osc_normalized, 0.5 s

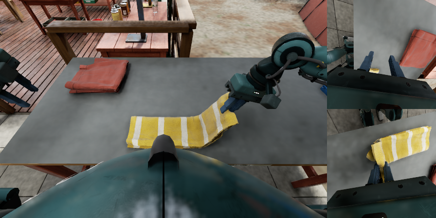R 370 -207 954, 0 28 -96, 0 96 28, 13. L 375 398 1015, 17 -1 -98, 98 0 17, 44. Base. Head 0 52. Camera 104 0 1299, 61 0 -79, 0 -100 0

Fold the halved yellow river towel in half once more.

[0.004, 0.354, 0.119, -0.268, -0.002, -0.003, 0.87, 0.000, 0.000, 0.000, 0.000, 0.000, 0.000, 0.20, 0.000, 0.000, 0.000, 0.000, 0.000]
